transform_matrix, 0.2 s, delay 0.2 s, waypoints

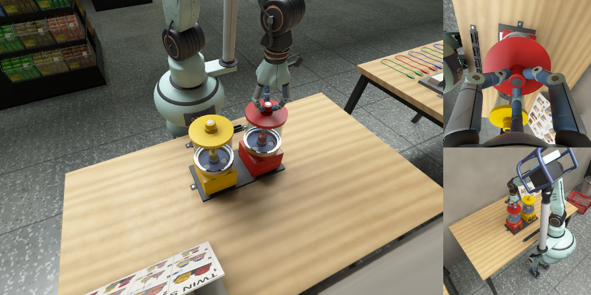R 356 144 296, 0 0 -100, 93 -37 0, 24, tips 0 -20 144, 17 10 145, -18 10 145. Base. Camera 793 -185 718, -61 24 -76, 39 92 -3
matrix: 0.366 0.930 -0.003 0.356 0.930 -0.366 0.005 0.144 0.003 -0.004 -1.000 0.296; gripper: 0.024; thumb: 0.000 -0.020 0.144; index: 0.017 0.010 0.145; middle: -0.018 0.010 0.145
base: 0.000 0.000 0.000

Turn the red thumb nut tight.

matrix: 0.793 0.609 -0.001 0.356 0.609 -0.793 0.007 0.144 0.004 -0.007 -1.000 0.300; gripper: 0.009; thumb: 0.000 0.006 0.130; index: -0.015 -0.007 0.120; middle: 0.013 -0.008 0.121
